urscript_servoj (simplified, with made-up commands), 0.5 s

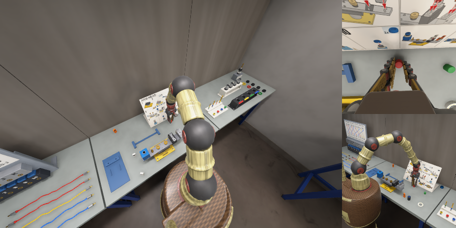R joints 21 35 35 77 0 32 -22, 602 -224 881, 0 0 -100, 1 -100 0, 23. Torso joints 337. Base. Camera 43 146 1823, 52 -34 -78, -55 -84 0
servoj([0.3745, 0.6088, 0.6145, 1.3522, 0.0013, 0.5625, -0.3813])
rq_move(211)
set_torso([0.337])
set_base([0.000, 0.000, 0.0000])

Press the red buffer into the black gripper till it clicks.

rq_move(237)
set_base([0.000, 0.000, 0.0001])
